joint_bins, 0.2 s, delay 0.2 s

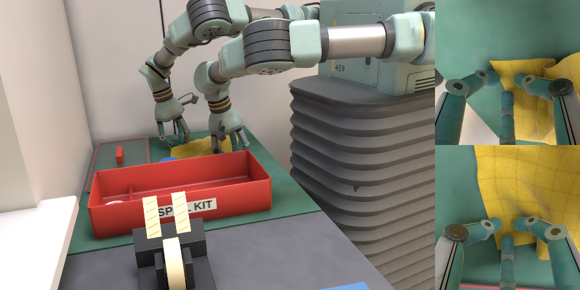R joints 102 -12 127 93 44 74 35, 450 -371 17, -21 5 -98, 54 84 -7, 19, tips 0 -18 147, 16 9 147, -14 8 145. L joints 93 -16 -111 80 -90 78 65, 347 -183 18, -24 -4 -97, 97 -2 -24, 22, tips 0 18 145, 17 -10 147, -16 -9 147. Torso joints 315. Base. Camera 754 715 435, -34 -87 -36, -92 39 -7

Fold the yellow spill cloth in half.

127 133 127 124 126 129 126 37 128 128 128 128 128 128 128 128 128 129 129 129 143 124 123 145 40 128 128 128 128 128 128 128 128 128 128 128 128 128
